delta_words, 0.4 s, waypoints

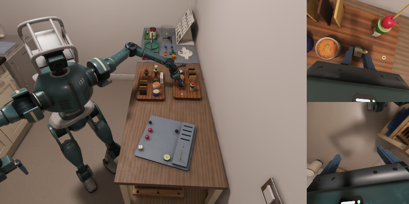R -580 778 332, 0 100 0, 72 0 70, 110. L 228 952 1200, 50 86 -2, -4 0 -100, 29. Base. Camera 1011, 0 70 72, 100 0 0

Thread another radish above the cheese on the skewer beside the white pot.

L left 8 up 7 away 1 tipaway 0 open 4 B500500500
